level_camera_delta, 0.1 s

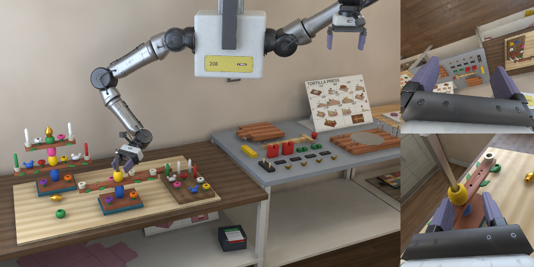R -338 866 1706, -47 38 -80, -87 -1 50, 53. L 500 318 1548, 0 100 0, -99 0 11, 94. Base. Camera 1037, 0 39 92, 100 0 0

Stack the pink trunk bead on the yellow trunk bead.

R490519545499526499505 L500500500 B500500500
